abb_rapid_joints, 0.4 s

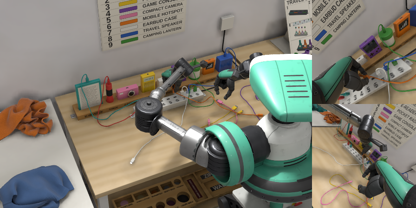R joints 88 46 -69 129 63 -79 64, 442 -25 175, -5 16 -99, 94 33 0, 14, tips 15 26 124, 15 67 125, 6 44 74, -10 40 66, -21 39 59. L joints 99 32 -94 86 57 -65 62, 646 85 86, 0 0 -100, -100 1 0, 0, tips 15 -36 124, 17 -55 125, 7 -45 62, -10 -43 56, -22 -42 51. Torso joints 200. Base. Camera -653 768 1324, 67 -31 -67, -41 -91 1
T_ROB_R: MoveAbsJ [88.4,46.3,-68.6,128.7,63.1,-79.3,63.6], vmax, fine, tool0;
T_ROB_R: g_MoveTo 14.2;
T_ROB_R: Set_thumb [14.9,26.3,124.2];
T_ROB_R: Set_index [14.8,67.4,125.2];
T_ROB_R: Set_middle [6.5,43.6,74.2];
T_ROB_R: Set_ring [-10.3,40.1,65.7];
T_ROB_R: Set_little [-21.2,39.5,59.1];
T_ROB_L: MoveAbsJ [99.1,31.5,-93.7,85.5,57.1,-65.3,61.8], vmax, fine, tool0;
T_ROB_L: g_MoveTo 0.0;
T_ROB_L: Set_thumb [14.8,-36.3,123.9];
T_ROB_L: Set_index [16.8,-55.5,125.2];
T_ROB_L: Set_middle [6.6,-44.8,62.4];
T_ROB_L: Set_ring [-9.8,-43.1,55.7];
T_ROB_L: Set_little [-22.0,-41.6,50.6];
Set_torso [199.7];
Set_base [0.0,0.0,0.0];

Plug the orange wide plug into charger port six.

T_ROB_R: MoveAbsJ [88.4,46.2,-68.5,128.6,63.2,-79.3,63.6], vmax, fine, tool0;
T_ROB_R: g_MoveTo 13.7;
T_ROB_R: Set_thumb [14.6,25.6,124.1];
T_ROB_R: Set_index [14.8,67.4,125.4];
T_ROB_R: Set_middle [6.3,43.0,73.9];
T_ROB_R: Set_ring [-10.4,40.0,65.7];
T_ROB_R: Set_little [-21.6,39.6,58.6];
T_ROB_L: MoveAbsJ [98.0,30.0,-94.3,85.2,53.4,-67.1,68.5], vmax, fine, tool0;
T_ROB_L: Set_thumb [16.2,-45.3,121.2];
T_ROB_L: Set_index [18.1,-45.9,121.7];
T_ROB_L: Set_middle [6.6,-44.8,62.3];
T_ROB_L: Set_ring [-9.9,-43.3,55.6];
T_ROB_L: Set_little [-21.4,-41.7,51.3];
